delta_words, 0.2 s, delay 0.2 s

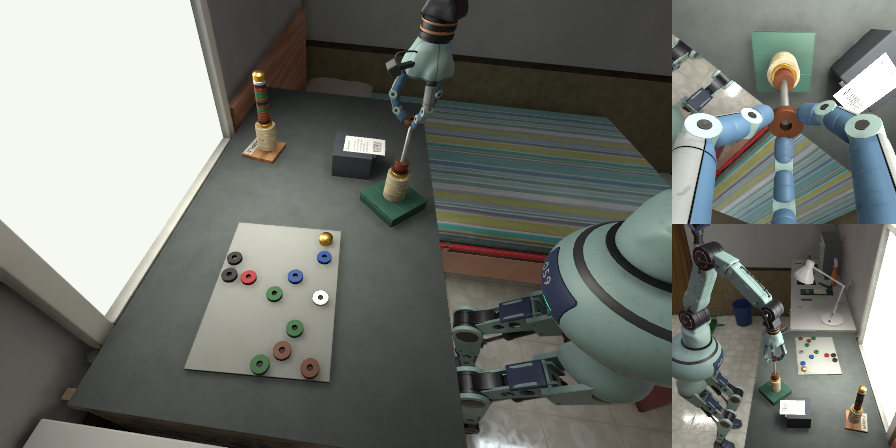R 178 324 600, -1 100 1, -11 -1 99, 25, tips 0 -19 146, 18 11 146, -18 10 145. Base. Camera 573, 4 74 67, 100 -5 0

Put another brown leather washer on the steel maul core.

R down 45 close 15t500511495i484490491m515493493 B500500500
